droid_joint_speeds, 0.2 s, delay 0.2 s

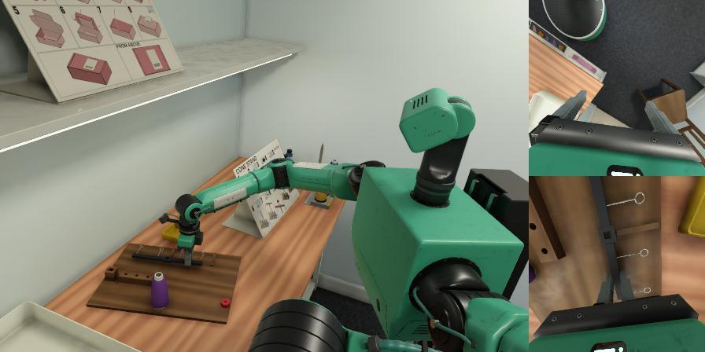R joints 57 55 -68 92 -109 84 43, 600 -381 37, 1 0 -100, -17 -99 0, 13. L joints 3 117 11 108 120 -94 21, 433 488 427, 0 0 -100, 0 100 0, 110. Torso joints 615. Base. Camera 491 679 881, -11 -89 -43, -99 8 8

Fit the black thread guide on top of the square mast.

[0.30, 0.07, 0.16, 0.14, 0.21, 0.42, 0.04, 1.00, 0.00, 0.00, 0.00, 0.00, 0.00, 0.00, 0.00, 0.00, 0.000, 0.000, 0.000, 0.00]
